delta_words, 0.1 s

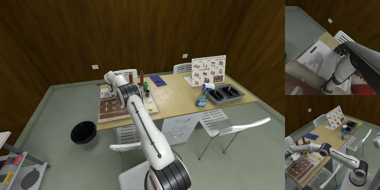R -298 762 845, 2 100 -1, -27 2 96, 136, tips 21 -22 172, 30 155 173, 5 156 174, -18 157 169, -39 151 143. Base. Head -24 43. Camera 794, 0 69 72, 100 0 0

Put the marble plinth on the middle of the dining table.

R right 1 down 3 near 3 tipaway 0t500499500m500499500r500500499l499502498 B500500500 E500500
